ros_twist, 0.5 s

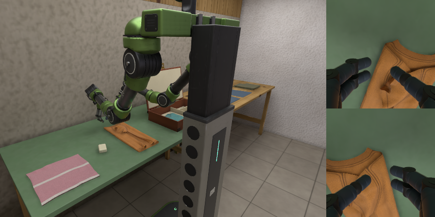R 667 -70 92, -1 0 -100, -21 -98 0, 29, tips 0 -24 145, 12 23 147, -12 23 147. L 669 86 94, 0 0 -100, 21 -98 0, 29, tips 0 24 145, 12 -23 147, -12 -23 147. Base. Camera -518 743 665, 64 -69 -35, -73 -68 2

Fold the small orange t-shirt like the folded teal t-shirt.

right_twist: {linear: {x: 0.009, y: 0.005, z: -0.030}, angular: {x: 0.00, y: 0.00, z: -0.52}}
right_gripper: {position: 0.029}
right_thumb: {thumb_x: 0.000, thumb_y: 0.000, thumb_z: 0.000}
right_index: {index_x: 0.000, index_y: 0.000, index_z: 0.000}
right_middle: {middle_x: 0.000, middle_y: 0.000, middle_z: 0.000}
left_twist: {linear: {x: 0.013, y: -0.017, z: -0.031}, angular: {x: 0.00, y: -0.01, z: 0.47}}
left_gripper: {position: 0.029}
left_thumb: {thumb_x: 0.000, thumb_y: 0.000, thumb_z: 0.000}
left_index: {index_x: 0.000, index_y: 0.000, index_z: 0.000}
left_middle: {middle_x: 0.000, middle_y: 0.000, middle_z: 0.000}
cmd_vel: {linear: {x: 0.000, y: 0.000}, angular: {z: 0.000}}
